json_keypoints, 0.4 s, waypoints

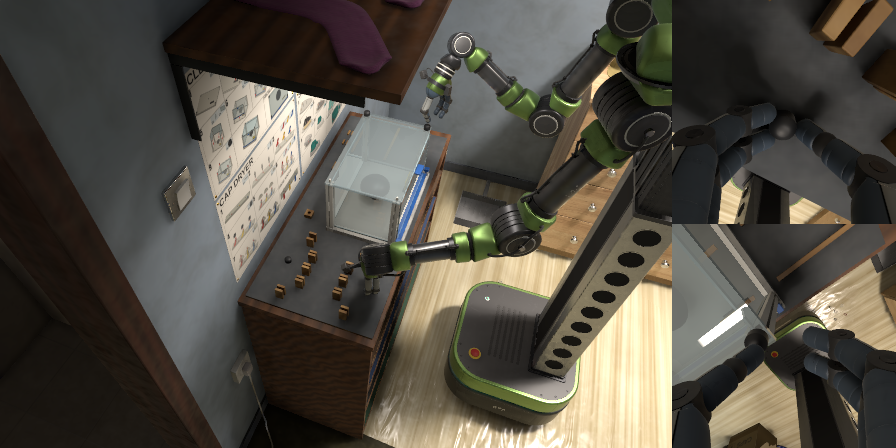R 516 -196 1071, 0 0 -100, -50 -87 0, 30, tips 0 -24 146, 12 23 147, -12 23 147. L 544 345 827, 0 0 -100, 50 -87 0, 15, tips 0 18 146, 12 -15 147, -12 -14 147. Base. Camera 327 1165 2105, 24 -60 -76, -93 -36 0
{"right": {"points": [516.9, -195.4, 1190.5, 528.8, -174.0, 1070.4, 503.9, -217.3, 1070.7], "thumb": [0.0, -24.2, 145.6], "index": [11.5, 22.9, 146.6], "middle": [-11.5, 22.9, 146.6]}, "left": {"points": [544.5, 345.0, 946.5, 552.6, 329.9, 826.5, 535.3, 359.9, 826.6], "thumb": [0.0, 17.5, 146.1], "index": [11.5, -14.6, 147.2], "middle": [-11.5, -13.9, 146.9]}, "base": [0.0, 0.0, 0.000]}

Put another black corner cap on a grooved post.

{"right": {"points": [517.0, -195.4, 1190.5, 528.9, -173.9, 1070.3, 503.8, -217.5, 1070.6], "thumb": [0.0, -24.8, 146.3], "index": [11.5, 23.0, 146.5], "middle": [-11.5, 22.8, 146.6]}, "left": {"points": [544.4, 345.0, 946.0, 548.8, 336.2, 825.9, 538.8, 353.5, 826.0], "thumb": [0.0, 8.4, 141.9], "index": [11.5, -7.3, 144.2], "middle": [-11.5, -7.8, 144.2]}, "base": [0.0, 0.2, 0.000]}
